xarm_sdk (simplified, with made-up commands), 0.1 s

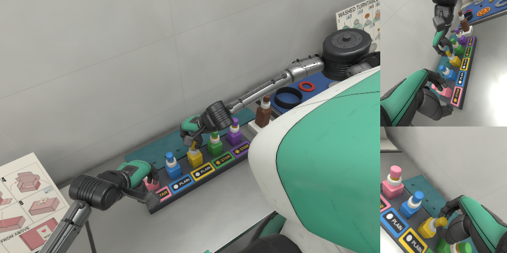R 479 -3 155, 0 1 -100, 97 25 0, 18, tips 14 30 124, 24 63 125, 6 63 124, -10 43 56, -22 42 51. L 372 196 216, 0 0 -100, -71 71 0, 39, tips 15 -20 125, 24 -74 125, 6 -74 126, -10 -40 66, -22 -39 59. Base. Camera 45 194 776, 61 -27 -74, -50 -86 -10
right.set_servo_cartesian([479.1, -3.4, 154.5, 179.7, -0.3, 104.7])
right.set_gripper_position(163)
right.move_thumb(14.5, 30.0, 123.9)
right.move_index(24.3, 63.3, 125.2)
right.move_middle(6.0, 63.4, 124.5)
right.move_ring(-10.4, 42.6, 56.0)
right.move_little(-22.0, 42.2, 50.8)
left.set_servo_cartesian([371.8, 196.5, 215.8, -180.0, -0.2, -134.9])
left.set_gripper_position(349)
left.move_thumb(15.2, -19.6, 124.8)
left.move_index(24.2, -74.1, 125.1)
left.move_middle(6.5, -74.0, 125.5)
left.move_ring(-9.9, -40.1, 66.0)
left.move_little(-21.6, -39.5, 59.0)
base.move(0.0, 0.0, 0.0)

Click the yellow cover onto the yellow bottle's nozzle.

right.set_servo_cartesian([478.3, -4.4, 165.2, 179.8, -0.3, 104.7])
right.set_gripper_position(156)
right.move_thumb(14.6, 31.0, 123.6)
right.move_index(24.2, 64.1, 125.1)
right.move_middle(6.0, 64.4, 124.5)
right.move_ring(-10.6, 42.8, 55.9)
right.move_little(-21.3, 41.4, 51.5)
left.set_servo_cartesian([371.9, 196.5, 216.1, -180.0, -0.2, -134.9])
left.set_gripper_position(346)
left.move_thumb(15.3, -19.7, 124.8)
left.move_index(24.2, -74.1, 125.0)
left.move_ring(-9.9, -40.2, 66.1)
left.move_little(-21.5, -39.5, 59.1)
base.move(-0.1, 0.0, 0.0)
